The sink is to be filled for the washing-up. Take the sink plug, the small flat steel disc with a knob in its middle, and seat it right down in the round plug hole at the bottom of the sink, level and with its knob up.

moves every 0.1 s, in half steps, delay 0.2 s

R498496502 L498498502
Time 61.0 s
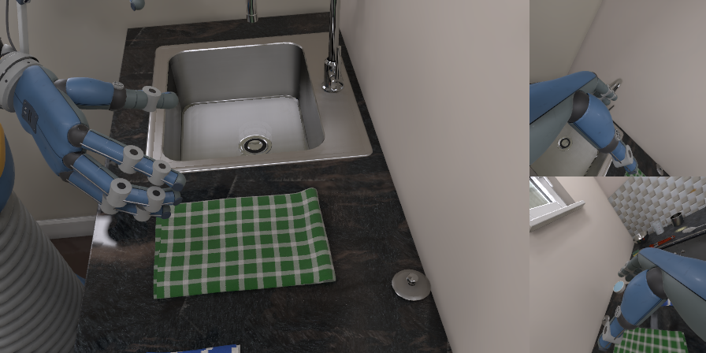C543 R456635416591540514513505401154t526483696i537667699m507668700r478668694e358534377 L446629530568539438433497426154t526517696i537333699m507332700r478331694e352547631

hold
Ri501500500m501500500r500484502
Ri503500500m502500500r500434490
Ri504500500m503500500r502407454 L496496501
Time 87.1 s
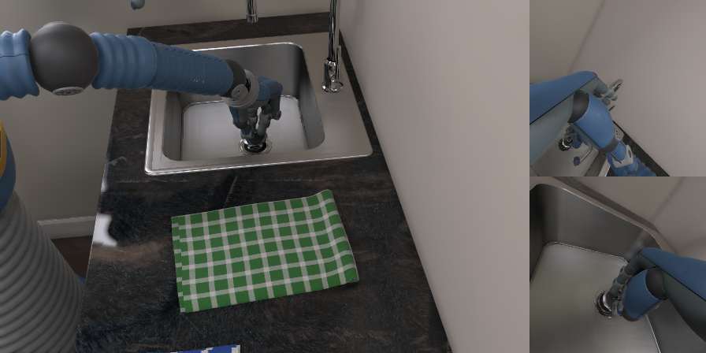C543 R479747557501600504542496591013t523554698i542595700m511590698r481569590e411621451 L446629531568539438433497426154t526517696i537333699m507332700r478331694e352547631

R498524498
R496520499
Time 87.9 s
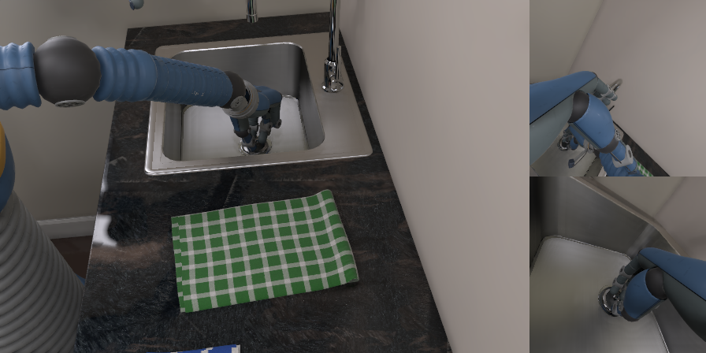C543 R480753557502600505543494590013t522553698i542594699m511590698r481569590e410628453 L446628530568539438433497426154t526517696i537333699m507332700r478331694e352547631

hold
R493516494
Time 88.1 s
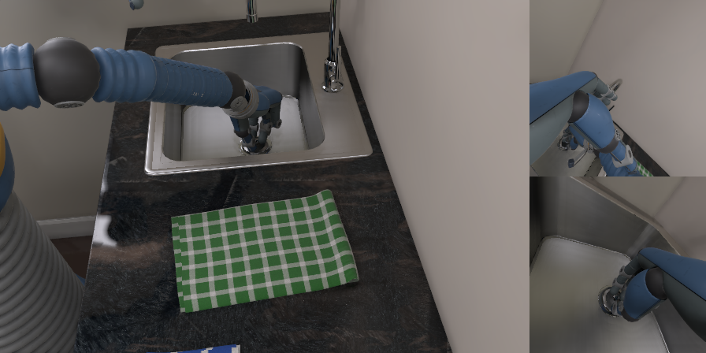C543 R480753557502600505543494590013t522553698i542594699m511590698r481569590e410628453 L446629530568539438433497426154t526517696i537333699m507332700r478331694e352547631

R493506494i498490497
R493502494t505517495i498494498m500498499r500499504
R493498494t504506498i499500499m500505500r500498508
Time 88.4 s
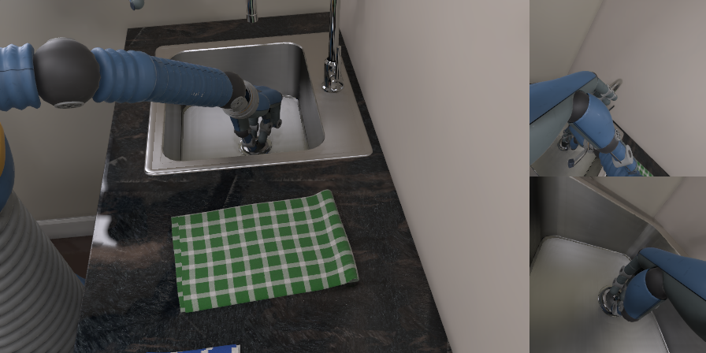C543 R480753557502600505543494590013t522553698i542594699m511590698r481569590e410628452 L446629530568539438433497426154t526517696i537333699m507332700r478331694e352547631

Rt504498500i499505501m501509502r501495512
R495494497r500497511
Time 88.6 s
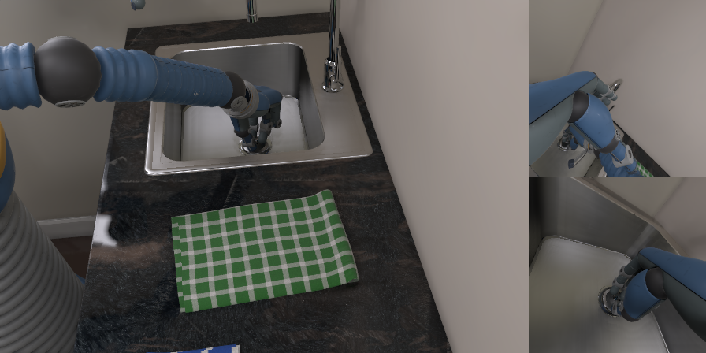C543 R480753557502600505543494590014t523553698i542595699m510591698r481567594e411627452 L447629530568539438433497426154t526517696i537333699m507332700r478331694e352547631

R495480497t504488501i500512501m501515502r500499508
R495460495t502480500i499515499m500523500
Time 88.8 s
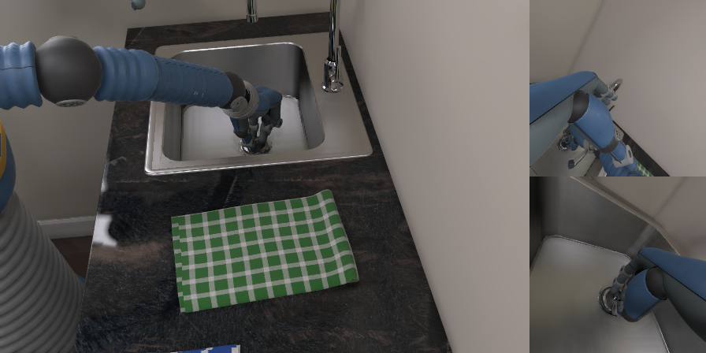C543 R479753557502600505542494590018t525553698i542597699m511596699r482565600e411627452 L446629530568539438433497426154t526517696i537333699m507332700r478331694e352547631

R493424482502502498500t500476500i500527499m500525499r500500502
R488398467505506497500t499482500i500520500m500517500r500500501
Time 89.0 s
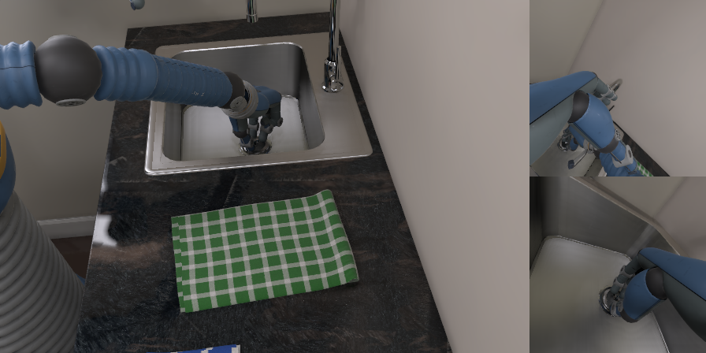C543 R479752557502600505542494590032t527546698i542604700m512605700r482564605e411624451 L446629530568539438433497426154t526517696i537333699m507332700r478331694e352547631

R480388439507510495500i501511500m500507500
R470392418509514496500t500496500
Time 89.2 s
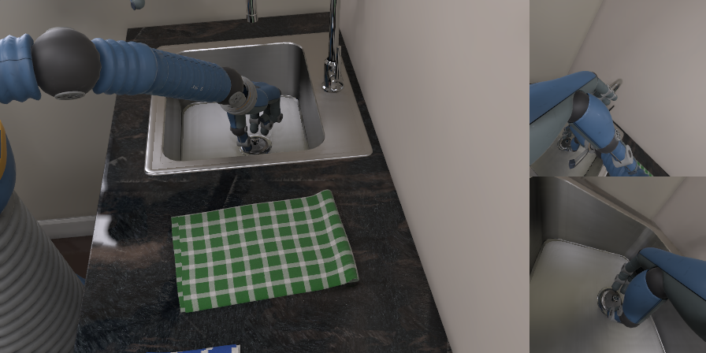C543 R479743555504600507544492590070t527528698i541624699m512624699r482564606e412614448 L446629530568539437433497426154t526517696i537333699m507332700r478331694e352547631

R464400405509516496500
R463402403511516496500
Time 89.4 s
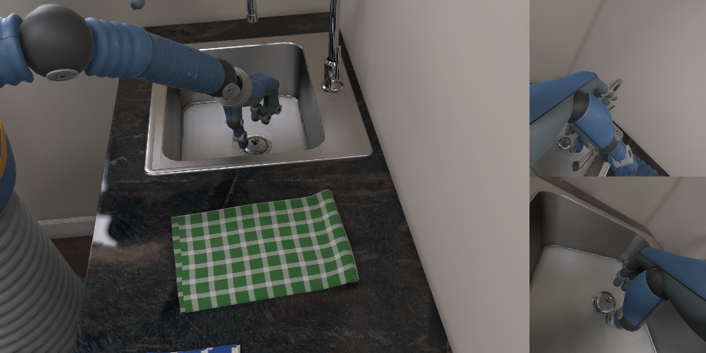C543 R477733548508599510548488587075t526525698i542625699m511626700r482565607e411600442 L446629530568539437433497426154t526517696i537333699m507332700r478331694e352547631

R465406403509516496500
R465406403509516498500
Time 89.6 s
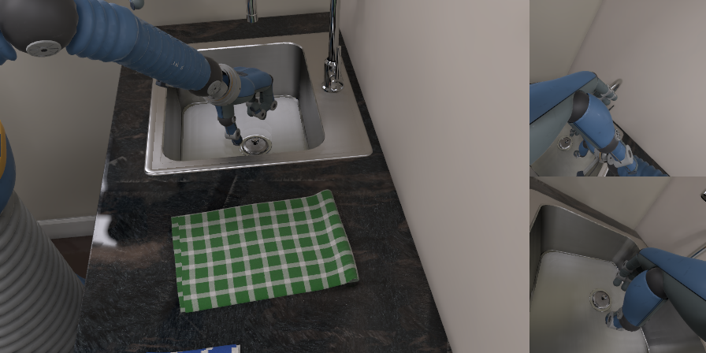C543 R474724540511598514552482584075t527525698i542625699m511626699r482565607e409587437 L446629530568539437433497426154t526517696i537333699m507332700r478331694e352547631

R464406405509516498500
R466408407509514498500
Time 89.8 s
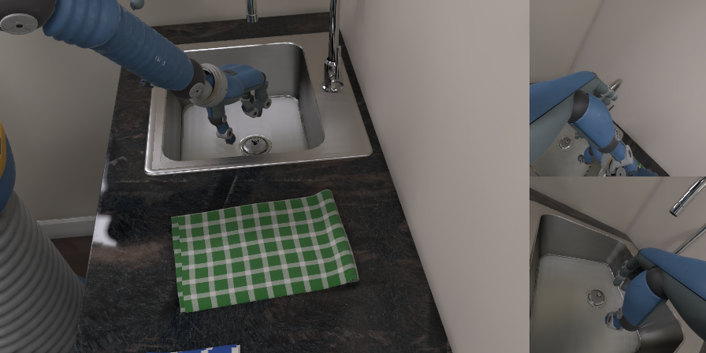C543 R472718533514598517555478581075t527524698i542625699m511626699r482565607e406576431 L446629530568539437433497426154t526517696i537333699m507332700r478331694e352547631

R468418414509512498500
R474430425506512499500
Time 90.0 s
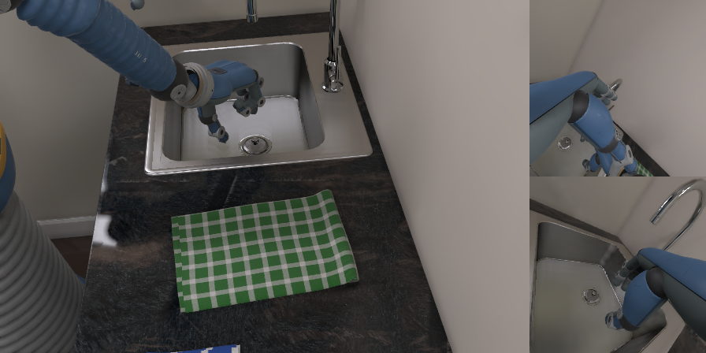C543 R469707523518596520560473576075t527524698i542625699m511626699r482565607e402567424 L446629530568539437433497426154t526517696i537333699m507332700r478331694e352547631

R480448447504508501500
R488466467502506500500
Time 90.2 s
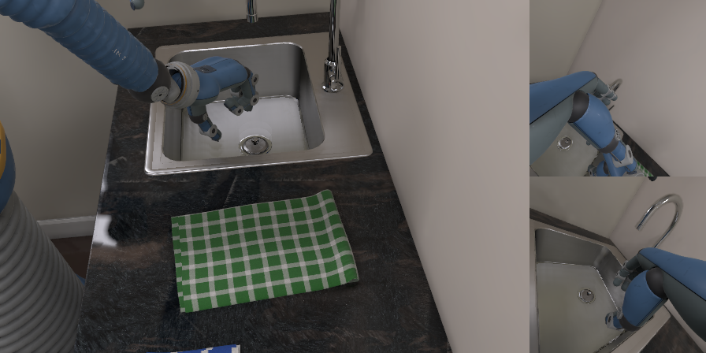C543 R466701516520595523562470572075t527524698i542625699m511626699r482565607e399562418 L446629530568539437433497426154t526517696i537333699m507332700r478331694e352547631

R493482482
hold
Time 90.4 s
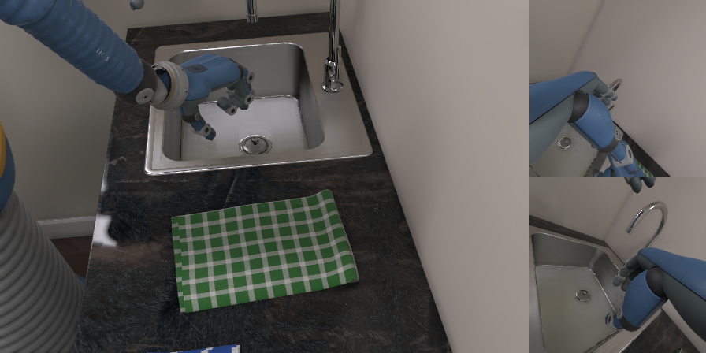C543 R465698513521595523563468571075t527524698i542625699m511626699r482565607e396558415 L446629530568539437433497426154t526517696i537333699m507332700r478331694e352547631

R498496498
hold
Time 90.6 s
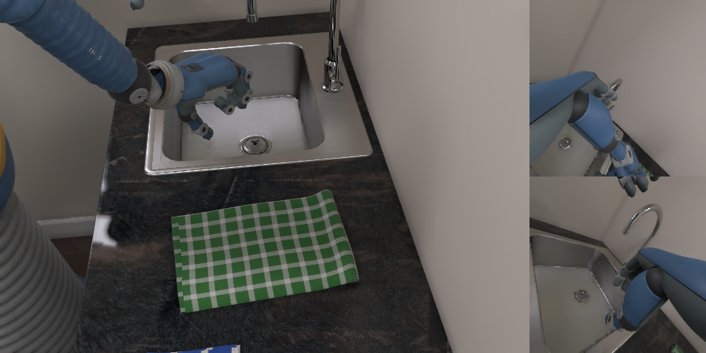C543 R465697512521595523564468570075t527524698i542625699m511626699r482565607e396558414 L446629530568539438433497426154t526517696i537333699m507332700r478331694e352547631

hold
R497496483500502500500
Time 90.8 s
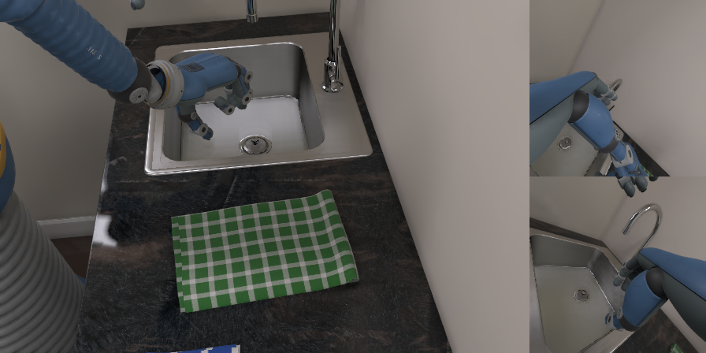C543 R465697512521595523564469570075t527524698i542625699m511626699r482565607e396558414 L446629530568539438433497426154t526517696i537333699m507332700r478331694e352547631

R498496461500508500500
R499496426500516502500
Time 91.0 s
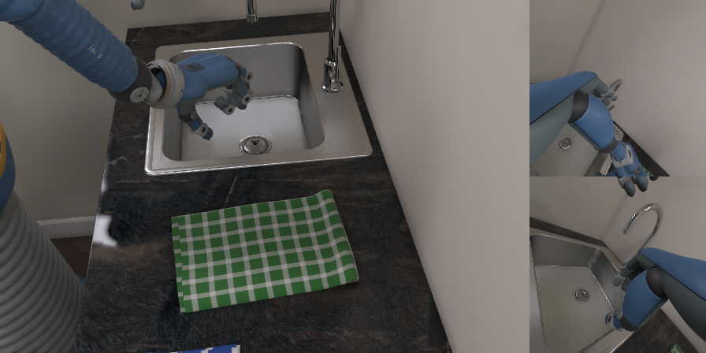C543 R465697511521595523564469570075t527524698i542625699m511626699r482565607e396557414 L446629530568539438433497426154t526517696i537333699m507332700r478331694e352547631

R498496398500522502500
R500496378498526502500
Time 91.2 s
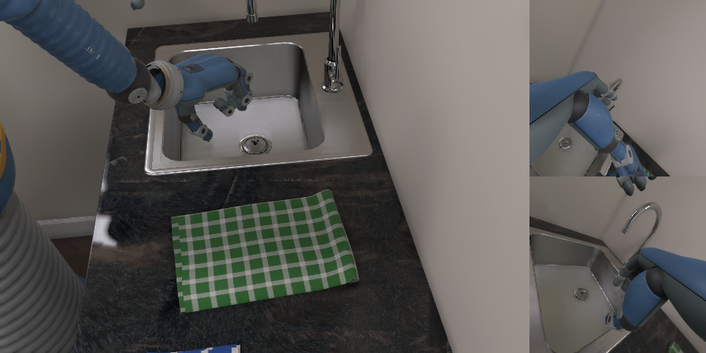C543 R465696508522595522566469568075t527524698i542625699m511626699r482565607e394556412 L446629530568539438433497426154t526517696i537333699m507332700r478331694e352547631

R500496369497530504500
R500498367497530504500
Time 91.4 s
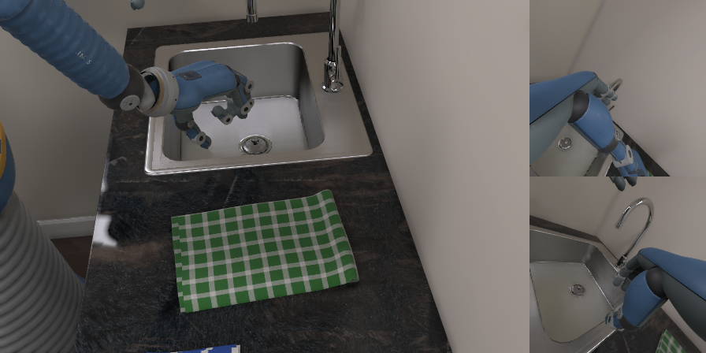C543 R466696495523595520572469562075t527524698i542625699m511626699r482565607e392553409 L446629530568539437433497426154t526517696i537333699m507332700r478331694e352547631

R500498367497530504500
R503498366495530503500
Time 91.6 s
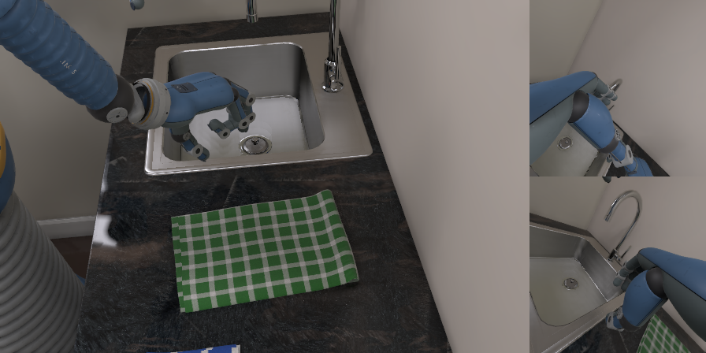C543 R466696484524595518578470555075t527524698i542625699m511626699r482565607e389551405 L446629530568539437433497426154t526517696i537333699m507332700r478331694e352547631

R503498366495530505500
R503496366495530505500e476484469
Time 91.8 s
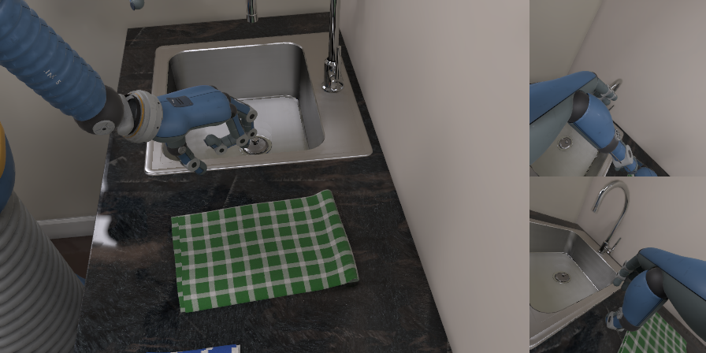C543 R466696472525596516583470548075t527524698i542625699m511626699r482565607e386549401 L446629530568539437433497426154t526517696i537333699m507332700r478331694e352547631

R500496367495530503500
R501498372495530503500
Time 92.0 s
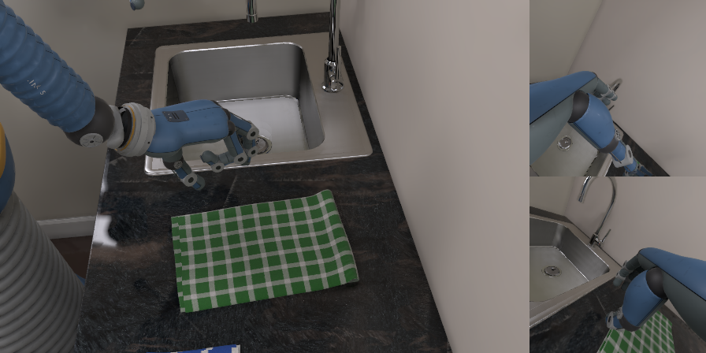C543 R466696463525596514586471542075t527524698i542625699m511626699r482565607e384547397 L446629530568539437433497426154t526517696i537333699m507332700r478331694e352547631

R500502382495528503500
R503516405497522504500
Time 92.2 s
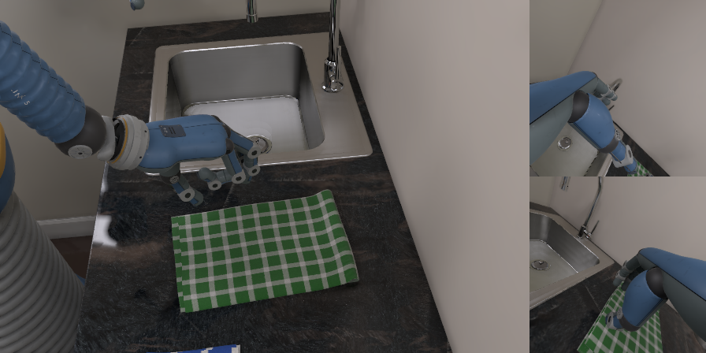C543 R467696451526596511590472534075t527524698i542625699m511626699r482565607e381546392 L446629530568539437433497426154t526517696i537333699m507332700r478331694e352547631

R502532431498514502500
R500546457498508502500
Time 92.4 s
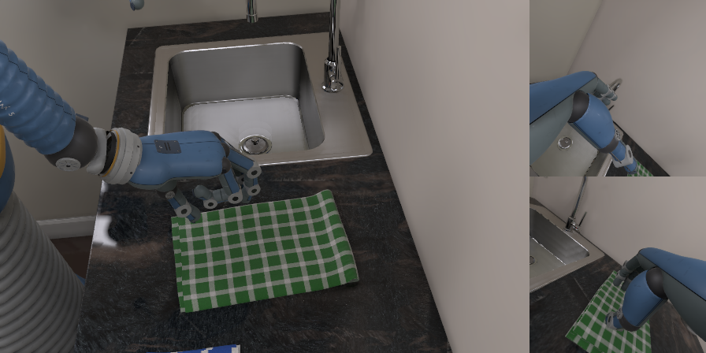C543 R467696440526596508593473527075t527524698i542625699m511626699r482565607e379546390 L446629530568539438433497426154t526517696i537333699m507332700r478331694e352547631

R499550475
R498540489
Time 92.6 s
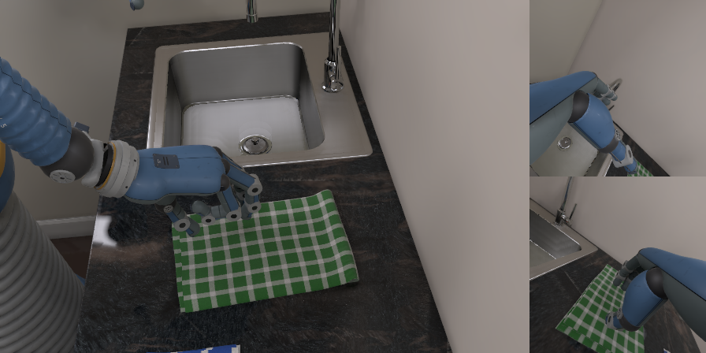C543 R467701434525597508594474523075t527524698i542625699m511626699r482565607e381549387 L446629530568539438433497426154t526517696i537333699m507332700r478331694e352547631

R494530499
R486516507
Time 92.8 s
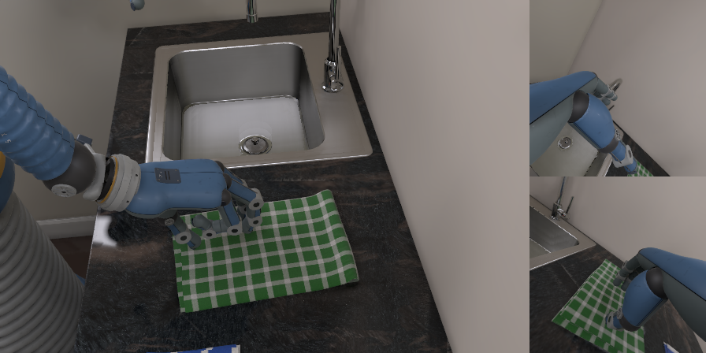C543 R467705432525597507594474522075t527524698i542625699m511626699r482565607e384552387 L446629530568539438433497426154t526517696i537333699m507332700r478331694e352547631

R476508516498500500500
R469502522
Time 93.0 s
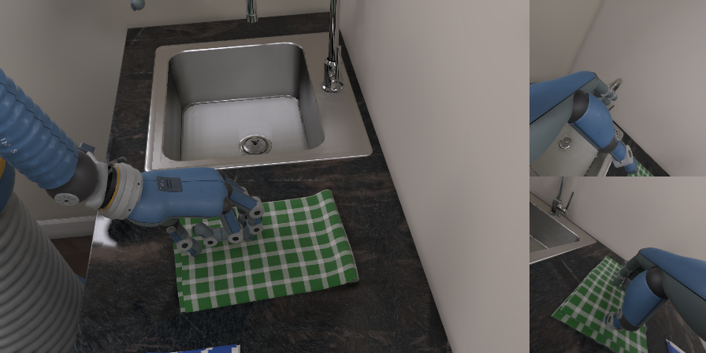C543 R467707432525597507594474522075t527524698i542625699m511626699r482565607e385553387 L446629530568539438433497426154t526517696i537333699m507332700r478331694e352547631

R464502525
R462502527
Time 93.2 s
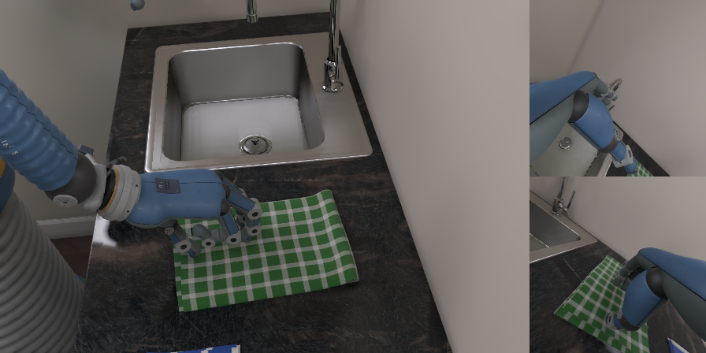C543 R465708434525597506594474522073t526526698i542625699m511626699r482565607e385553389 L446629530568539438433498426154t526517696i537333699m507332700r478331694e352547631

R462502527t501497500
R465502523t501496500
